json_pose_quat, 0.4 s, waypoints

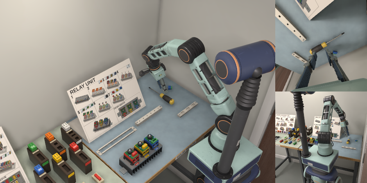R 538 -69 97, -9 -35 -93, 97 -22 -1, 38. Base. Camera -537 1030 1382, 58 -49 -65, -62 -78 4
{"arm": {"position": [0.538, -0.069, 0.097], "rotation": [0.110, 0.769, 0.613, -0.145], "gripper": 0.038}, "base": [0.000, 0.000, 0.000]}

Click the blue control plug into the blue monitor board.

{"arm": {"position": [0.595, -0.150, 0.072], "rotation": [0.131, 0.854, 0.428, -0.263]}}
